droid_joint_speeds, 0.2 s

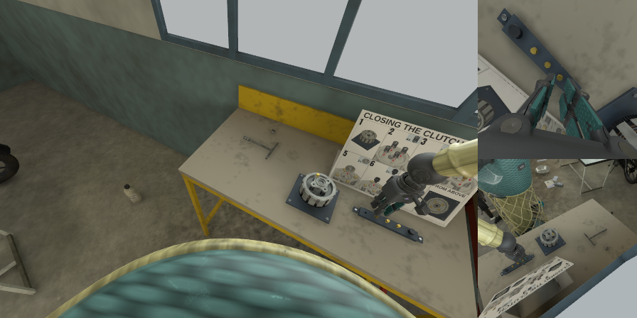R joints 142 38 -8 126 -76 -24 34, 525 -437 62, 0 0 -100, -15 99 0, 20. Torso joints 735. Base. Camera 126 11 728, 63 10 -77, 15 -99 0

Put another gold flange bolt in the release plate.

[-0.18, -0.08, 0.01, -0.04, -0.12, 0.16, 0.15, 0.82, 0.000, 0.000, 0.000, 0.00]
